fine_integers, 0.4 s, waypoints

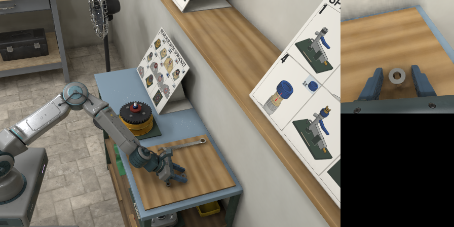R 772 77 857, 80 8 -59, 11 -99 1, 46. Base. Camera 639 -905 2067, 5 75 -66, 100 -3 4
77211,7675,85700,-27626,-1581,-13958,4632,0,0,0

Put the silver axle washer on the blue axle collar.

77185,7735,85707,-27667,-1473,-13978,633,-1,5,-1
